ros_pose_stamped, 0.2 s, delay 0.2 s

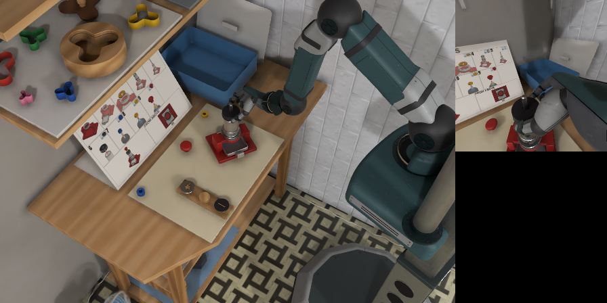R 607 126 178, 40 59 -71, 83 -56 0, 34, tips 16 12 124, 16 78 125, 7 45 63. Base. Camera -164 872 1426, 43 -40 -81, -69 -72 -1
pose: {position: {x: 0.6072, y: 0.1256, z: 0.1780}, orientation: {x: -0.816, y: -0.433, z: -0.338, w: 0.180}}
gripper: {position: 0.0345}
thumb: {thumb_x: 0.0155, thumb_y: 0.0118, thumb_z: 0.1242}
index: {index_x: 0.0155, index_y: 0.0778, index_z: 0.1254}
middle: {middle_x: 0.0067, middle_y: 0.0447, middle_z: 0.0628}
base: {forward: 0.0000, left: 0.0000, turn_left: 0.000}

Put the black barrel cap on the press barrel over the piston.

pose: {position: {x: 0.6078, y: 0.1256, z: 0.1722}, orientation: {x: -0.815, y: -0.433, z: -0.339, w: 0.181}}
gripper: {position: 0.0198}
thumb: {thumb_x: 0.0166, thumb_y: 0.0265, thumb_z: 0.1224}
index: {index_x: 0.0161, index_y: 0.0643, index_z: 0.1234}
middle: {middle_x: 0.0067, middle_y: 0.0442, middle_z: 0.0634}
base: {forward: 0.0001, left: 0.0000, turn_left: 0.000}
